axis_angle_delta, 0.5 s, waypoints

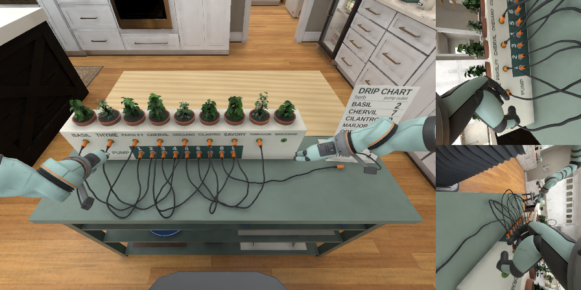R 477 -270 934, 50 9 -86, -17 99 0, 8, tips 15 25 91, 15 54 92, 5 37 62. L 445 370 937, 29 58 -76, -89 45 0, 8, tips 14 -25 90, 15 -54 92, 5 -36 62. Base. Head 0 45. Camera 116 -4 1414, 65 0 -76, 0 -100 0

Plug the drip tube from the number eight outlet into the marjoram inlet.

right position: 1.0 -3.8 -1.9; rotation: -0.03 -0.12 -0.99 6.5; gripper: 0.1; thumb: 0.0 0.5 0.0; index: 0.0 -0.5 0.0; middle: 0.0 0.0 0.0
left position: 0.0 0.4 -0.1; rotation: -0.97 0.00 0.24 0.2; gripper: 0.8; thumb: 0.0 0.0 0.0; index: 0.0 0.0 0.0; middle: 0.0 0.0 0.0
base: 0.0 0.0 0.0
